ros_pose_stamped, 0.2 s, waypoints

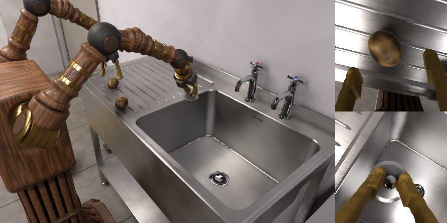R 646 -223 368, 48 15 -87, 29 -96 -1, 18. L 461 172 354, 0 0 -100, 50 -87 0, 91. Camera -10 -939 889, 50 68 -54, 80 -60 0
right_pose: {position: {x: 0.6461, y: -0.2231, z: 0.3683}, orientation: {x: -0.956, y: -0.138, z: -0.255, w: 0.041}}
right_gripper: {position: 0.0184}
left_pose: {position: {x: 0.4608, y: 0.1719, z: 0.3543}, orientation: {x: -0.966, y: -0.257, z: -0.001, w: 0.002}}
left_gripper: {position: 0.0909}

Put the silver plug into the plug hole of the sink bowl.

right_pose: {position: {x: 0.6426, y: -0.2863, z: 0.3316}, orientation: {x: -0.965, y: -0.043, z: -0.260, w: 0.013}}
right_gripper: {position: 0.0000}
left_pose: {position: {x: 0.4602, y: 0.1717, z: 0.3548}, orientation: {x: -0.966, y: -0.257, z: -0.004, w: -0.003}}
